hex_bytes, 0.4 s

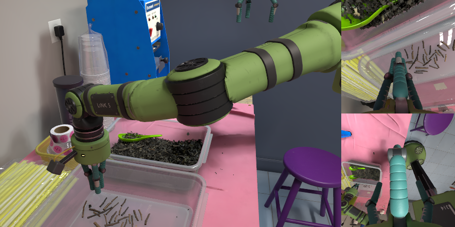R 258 148 954, 0 100 0, 85 0 52, 102. L -181 476 556, 0 100 0, 98 0 -18, 10. Camera 1267, 0 45 89, 100 0 0

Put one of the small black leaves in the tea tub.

8008008008008008000007FE80B5CC8057FD7F2EA7
